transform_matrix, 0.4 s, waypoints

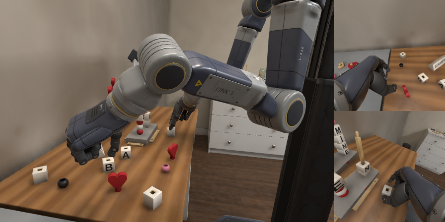R 383 -27 49, 39 6 -92, 14 -99 0, 27, tips 15 17 124, 15 76 126, 6 43 74, -10 40 66, -21 39 60. L 469 384 122, 17 -37 -91, -91 -42 0, 27, tips 15 -17 124, 15 -76 125, 6 -43 74, -10 -40 66, -21 -39 59. Base. Camera 262 718 321, 18 -94 -28, -98 -19 2
right matrix: 0.910 0.143 0.389 0.383 0.132 -0.990 0.055 -0.027 0.393 0.001 -0.919 0.049; gripper: 0.027; thumb: 0.015 0.017 0.124; index: 0.015 0.076 0.126; middle: 0.006 0.043 0.074; ring: -0.010 0.040 0.066; little: -0.021 0.039 0.060
left matrix: 0.386 -0.906 0.171 0.469 -0.828 -0.423 -0.369 0.384 0.407 0.001 -0.913 0.122; gripper: 0.027; thumb: 0.015 -0.017 0.124; index: 0.015 -0.076 0.125; middle: 0.006 -0.043 0.074; ring: -0.010 -0.040 0.066; little: -0.021 -0.039 0.059
base: 0.000 0.000 0.000

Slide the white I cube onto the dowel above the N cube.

right matrix: 0.912 0.131 0.388 0.382 0.119 -0.991 0.055 -0.028 0.392 -0.004 -0.920 0.023
left matrix: 0.387 -0.906 0.174 0.469 -0.829 -0.424 -0.365 0.384 0.404 -0.003 -0.915 0.122
